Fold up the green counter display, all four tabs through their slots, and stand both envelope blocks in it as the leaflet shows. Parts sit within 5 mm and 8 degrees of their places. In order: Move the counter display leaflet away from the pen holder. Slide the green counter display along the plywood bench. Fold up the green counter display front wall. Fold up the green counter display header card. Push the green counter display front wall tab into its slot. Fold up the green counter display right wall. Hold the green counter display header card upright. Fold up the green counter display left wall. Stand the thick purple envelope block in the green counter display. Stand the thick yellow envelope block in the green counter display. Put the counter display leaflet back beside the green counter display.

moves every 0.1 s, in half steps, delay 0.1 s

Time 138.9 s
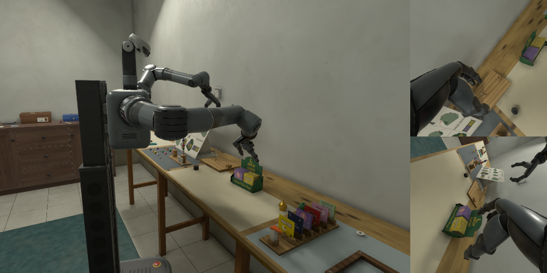C512 R551577508546586524462494592060t517494623i528598625m506544575r487541566e477527418 L509547614475597493406474478055t517488624i527418625m506414625r484416621e415486649

R534488412500534500500e461448484 L501504608498490506500i500503500m500505500r500505500
R534486410500534500500e466450489 L499502607500490506500t500501500i500502500m500500499
R534484412500534500500 L498502603500490506500t500495499i499507499m500501499
R534486412500534500500 L499502599498490506500t500499500i500502500m500501500
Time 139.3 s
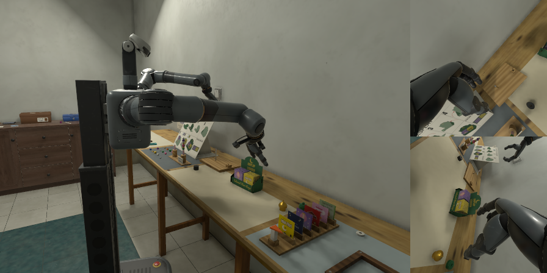C512 R559574489550586512486494599060t517494623i528598625m506544575r487541566e468517414 L509547637472595490409470471046t517485624i526422625m506420624r485422621e410491651

R536486410498534499500 L500504601498490506500t500494499i500503499m500504500
R535486412498534501500 L502502604499490504500t500501500i500498500m500501500
R534486416500532500500 L501502608501490504500t500502500i500498500
R530488423500530500500 L499504607500490506500
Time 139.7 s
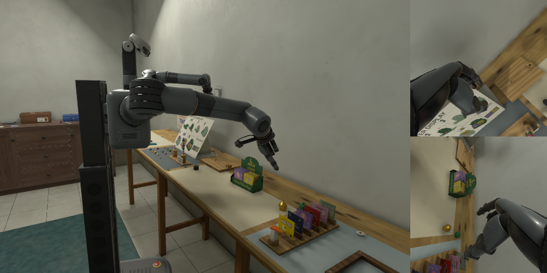C512 R566571469551586499512494599060t517494623i528598625m506544575r487541566e462510413 L509548660469594486413466465040t517481623i526425624m506423624r485423621e411493652

R522490442500522500500 L499504607498490506500
R514494462498514499500 L501502606498490506500
R507498481 L500502603501490504500
R503500495500502500500 L497504597501492504500
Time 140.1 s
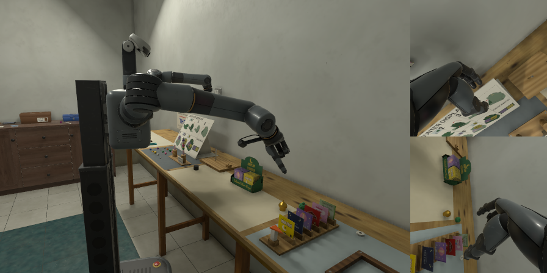C512 R571570458551586491526495596060t517494623i528598625m506544575r487541566e460508413 L509548683466592482417461459044t517483623i526423625m506423624r485423621e419492651

L489508588499494502500
L484512578499496502500
L475514572
L473518565502498501500
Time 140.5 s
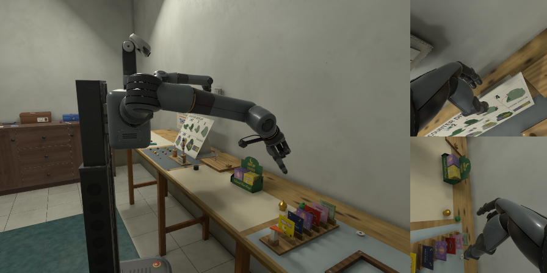C512 R571570458551586491526494596060t517494623i528598625m506544575r487541566e460508413 L506550701464591480420459456044t517483623i526423625m506423624r485423621e429494651

L470520560
L470520558
L471518554
L477516548
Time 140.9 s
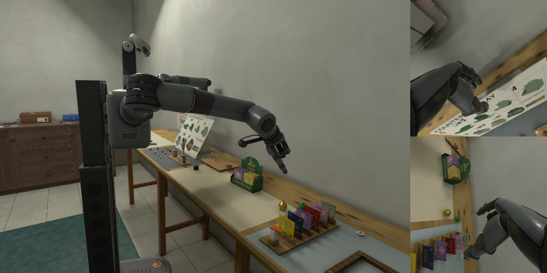C512 R571570458551586491526494596060t517494623i528598625m506544575r487541566e460508413 L500555714464591480420459456044t517483623i526423625m506423624r485423621e434499651

L483512535
L488508524
hold
L497500503
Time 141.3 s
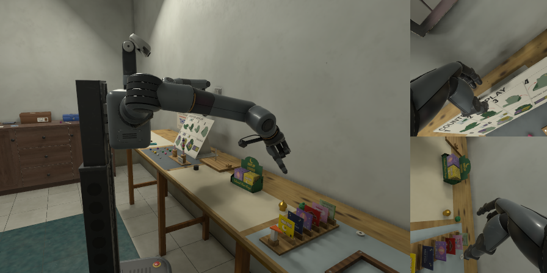C512 R571570458551586491526494596060t517494623i528598625m506544575r487541566e460508413 L496557721464591480420459456044t517483623i526423625m506423624r485423621e440505651

hold
hold
L499506498t500497500i500503500m500502500r500503500
L495512495t500495500i500505500m500504500r500505500e478488505
L488522491m500504500e463482507
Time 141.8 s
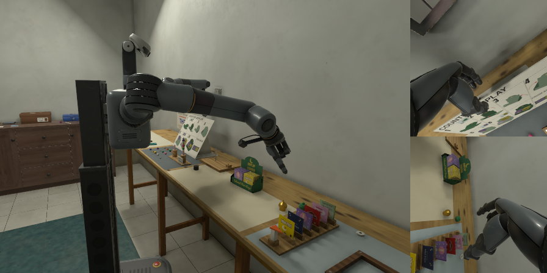C512 R571570458551586491526494596060t517494623i528598625m506544575r487541566e460508413 L496558721464591480420459456043t517483623i526424625m506423624r485423621e440505651

L485530486t500496500i500505500m500504500r500505500
L483536485t500497500i500504500m500504500r500505500
L483534485t500497500m500504500
L488526489t500497500i500502500m500504500
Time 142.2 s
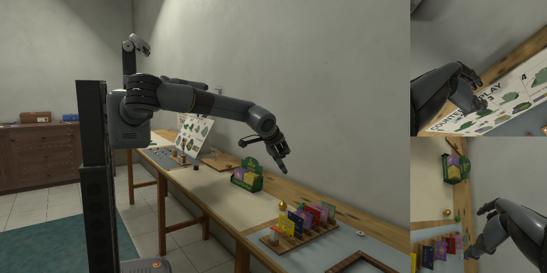C512 R571570458551586491526494596060t517494623i528598625m506544575r487541566e460508413 L493564718464591480420459456032t517478623i526430625m506428624r485430621e431502653

L492516492t500495499i500504499m500501500
L495508495t500499500i500501500m500501500
Lt500497500i500502500
L500500500t501492498i500504499m500503499
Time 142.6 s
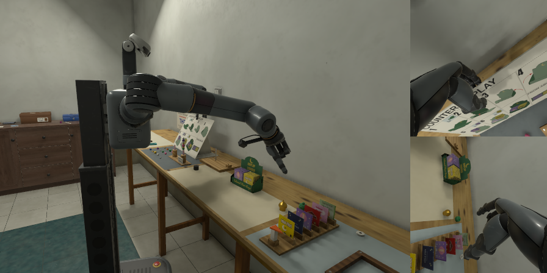C512 R571570458551586491526494596060t517494623i528598625m506544575r487541566e460508413 L491568716464591480420459456025t517474623i525434624m506431624r486432621e426502654

Lt500498500i500502500m500503500r500503500
Lt500498501i500503501m500504501r500505500
Li500502501m500503501
Lt500498501i500505500m500504500r500505500
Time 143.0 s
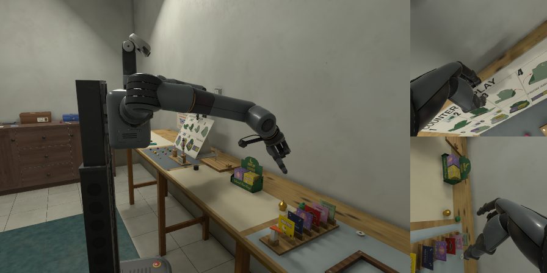C512 R571570458551586491526494596060t517494623i528598625m506544575r487541566e460508413 L492568716464591480420459456019t517471623i525436625m506434624r486434621e426502654

Lt500496500i499506500m500505500r500505500
Lt500495500i499506500m500505500r500505500
Lt500495500i499506500m500505500r500505500
Lt500495500i499507500m500505500r500505500
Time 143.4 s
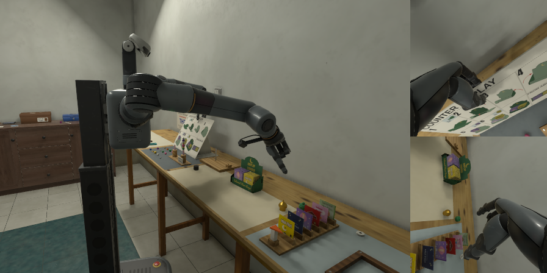C512 R571570458551586491526494596060t517494623i528598625m506544575r487541566e460508413 L492568716464591480420459456009t517467624i524442625m506440625r486440621e426502654

Lt500495500m500505500r500505500
Lt500495500i500501499m500505500r500505500
Lt500498499i500504498m500501499r501506500
Lt501489495i499510496m500502498r500502499
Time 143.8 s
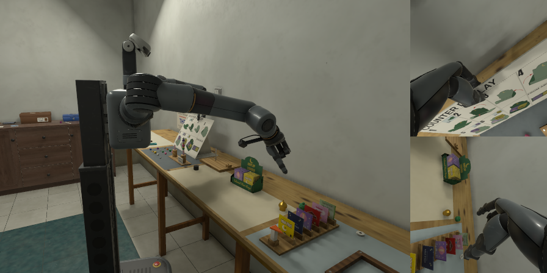C512 R571570458551586491526494596060t517494623i528598625m506544575r487541566e460508413 L492568716464591480420459456001t517463624i524446626m506445625r487446621e426502654

Lt502478491i499514495m500504497r500504498
Lt504471487i499514494m500506497r500504498
Lt504472488m500504498r500502499
Li499516493m500505498
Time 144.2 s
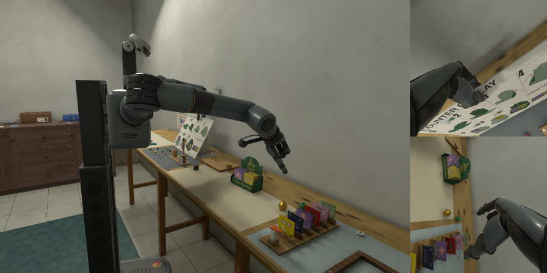C512 R571570458551586491526494596060t517494623i528598625m506544575r487541566e460508413 L492568716464591480420459456000t517463623i524449625m506448623r487448621e426502654

Lr500503499
Lt504474489
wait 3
L493496496
L486492492500502500500
L475486485500504500500
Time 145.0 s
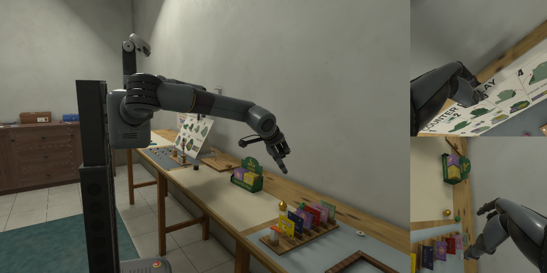C512 R571570458551586491526494596060t517494623i528598625m506544575r487541566e460508413 L491568716464591480420459456000t517462623i524448625m506447623r487447621e425501654

R498498499 L468478481500506500500
L464472478
L468466479500504500500
L481450485
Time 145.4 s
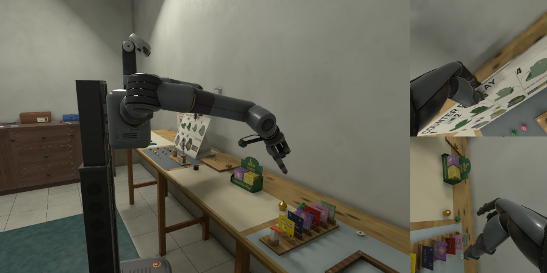C512 R571570458551586491526494596060t517494623i528598625m506544575r487541566e460507413 L485564713464591481419459458000t517462623i524448625m506448623r487448621e414500655

L494434492
L506418493
L511406490498498501500
R499500498 L512404487e518476488
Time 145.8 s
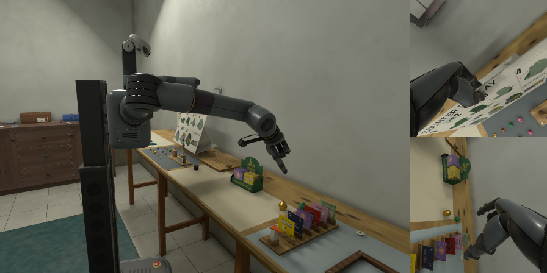C512 R571570458551586491526494596060t517494623i528598625m506544575r487541566e460507413 L483551711464592482418460459000t517462623i524448625m506448623r487448621e410499654

L510408486500498500500e519474491
R499500498 L510410484500498500500e520476489
R500500500 L508418486499498502500
L507436489
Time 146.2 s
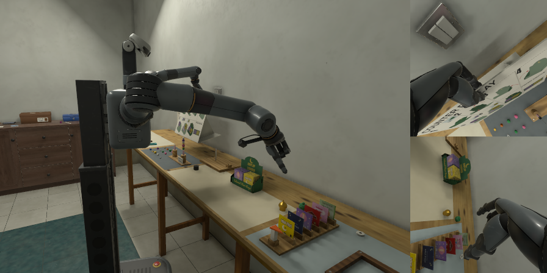C512 R571570457551586491526494596060t517494623i528598625m506544575r487541566e460507413 L485531708465592481419460458000t517462623i524448625m506448623r487448621e414494652

L504458493
L501478496
hold
hold
